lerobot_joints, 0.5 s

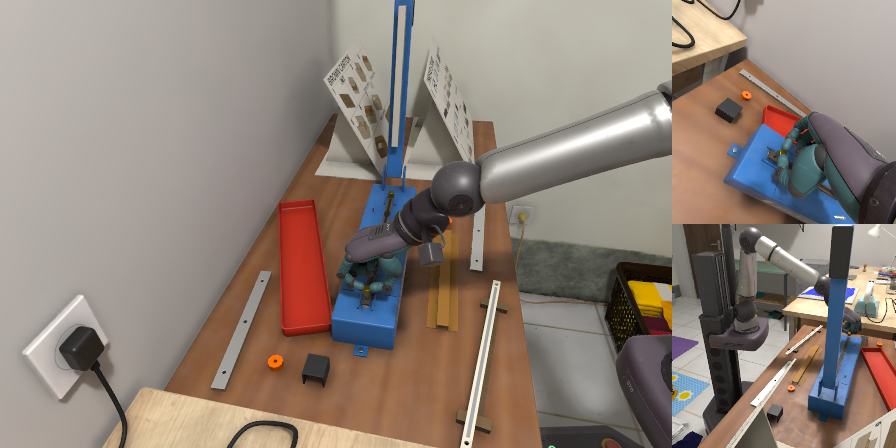R joints 41 17 26 101 -12 23 4, 570 -146 86, 5 -2 -100, 97 -23 5, 1, tips 17 35 107, 18 58 109, 7 44 64, -10 41 58, -21 38 54. Torso joints 516. Base. Camera 607 360 596, 1 -81 -59, -100 1 -4
{"j1.pos": 40.8, "j2.pos": 17.3, "j3.pos": 26.3, "j4.pos": 101.4, "j5.pos": -11.7, "j6.pos": 23.2, "j7.pos": 4.2, "grip.pos": 1, "thumb_x.pos": 17.4, "thumb_y.pos": 35.0, "thumb_z.pos": 107.0, "index_x.pos": 18.2, "index_y.pos": 57.5, "index_z.pos": 109.3, "middle_x.pos": 6.8, "middle_y.pos": 43.7, "middle_z.pos": 64.4, "ring_x.pos": -9.7, "ring_y.pos": 40.7, "ring_z.pos": 57.6, "little_x.pos": -20.8, "little_y.pos": 37.8, "little_z.pos": 53.9, "t1.pos": 515.6, "forward.pos": 0.0, "left.pos": 0.0, "turn_left.pos": 0.0}

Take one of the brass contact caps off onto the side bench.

{"j1.pos": 38.6, "j2.pos": 15.2, "j3.pos": 26.1, "j4.pos": 100.3, "j5.pos": -12.1, "j6.pos": 26.3, "j7.pos": 6.7, "grip.pos": 0, "thumb_x.pos": 20.6, "thumb_y.pos": 57.4, "thumb_z.pos": 91.4, "index_x.pos": 23.8, "index_y.pos": 34.8, "index_z.pos": 90.8, "middle_x.pos": 6.8, "middle_y.pos": 43.7, "middle_z.pos": 64.6, "ring_x.pos": -9.9, "ring_y.pos": 40.9, "ring_z.pos": 57.2, "little_x.pos": -20.3, "little_y.pos": 37.8, "little_z.pos": 54.3, "t1.pos": 515.5, "forward.pos": 0.0, "left.pos": 0.2, "turn_left.pos": 0.0}
